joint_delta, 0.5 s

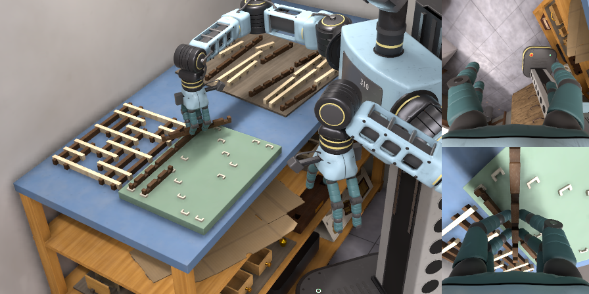R joints 82 66 -83 108 -94 91 125, 455 -299 878, 0 -1 -100, -10 99 -1, 6, tips 18 -11 130, 19 11 130, -19 11 130, -19 -12 130. L joints 140 79 -106 118 -64 115 -46, 342 329 1086, 0 0 -100, 0 -100 0, 112, tips 19 65 131, 19 -65 131, -19 -65 131, -19 65 131. Torso joints 623. Base. Camera 770 1152 1911, -20 -77 -60, -95 29 -6

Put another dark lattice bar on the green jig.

R501377500475490508346494t500510496i500482491m500483491r500516492 L500501500500500500500500i500500500m500500500r500500500 B500500500
